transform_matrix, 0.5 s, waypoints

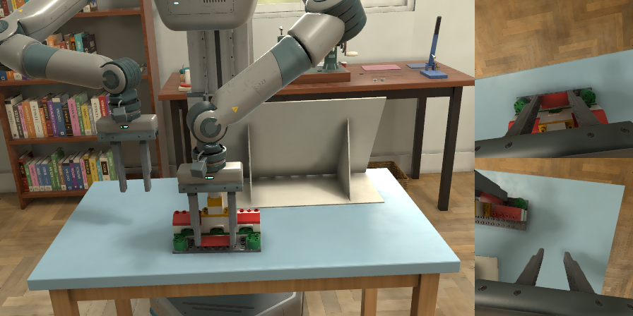R 510 -92 108, 0 0 -100, 13 -99 0, 46. L 608 116 36, 0 0 -100, 13 -99 0, 63. Base. Camera 1476 336 557, -92 -17 -36, -17 98 -5
right matrix: 0.992 0.128 0.001 0.510 0.128 -0.992 0.002 -0.092 0.001 -0.001 -1.000 0.108; gripper: 0.046
left matrix: 0.991 0.133 -0.004 0.608 0.133 -0.991 0.001 0.116 -0.004 -0.001 -1.000 0.036; gripper: 0.063
base: 0.000 0.000 0.000

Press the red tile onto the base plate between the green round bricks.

right matrix: 0.992 0.129 0.000 0.510 0.129 -0.992 0.002 -0.092 0.000 -0.002 -1.000 0.108
left matrix: 0.991 0.133 -0.004 0.604 0.133 -0.991 0.001 0.115 -0.004 -0.002 -1.000 0.029; gripper: 0.053
